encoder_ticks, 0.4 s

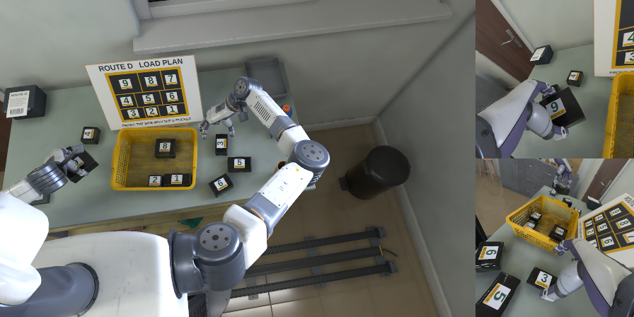R joints 56 50 -69 75 113 -76 -64, 506 -258 103, -29 5 -96, 13 99 1, 86, tips 15 -4 124, 24 97 125, 6 97 126, -10 40 66, -21 39 59. L joints 35 55 -61 132 18 -95 105, 448 232 138, 10 -13 -99, -79 -62 0, 70, tips 15 -4 124, 24 -88 126, 7 -89 125, -10 -41 58, -21 -40 53. Torso joints 818. Base. Camera 46 -255 1052, 35 -6 -93, -15 -99 1
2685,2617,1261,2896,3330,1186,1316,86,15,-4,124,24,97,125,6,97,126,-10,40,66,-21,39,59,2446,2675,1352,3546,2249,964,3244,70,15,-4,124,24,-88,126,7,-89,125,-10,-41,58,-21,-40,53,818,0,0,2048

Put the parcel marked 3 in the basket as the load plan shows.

2666,2591,1260,2825,3331,1170,1274,86,15,-4,124,24,97,126,6,97,126,-10,40,66,-21,39,60,2512,2590,1309,3503,2272,1035,3094,55,17,-31,122,23,-74,125,6,-75,123,-11,-44,55,-21,-41,51,818,0,0,2048
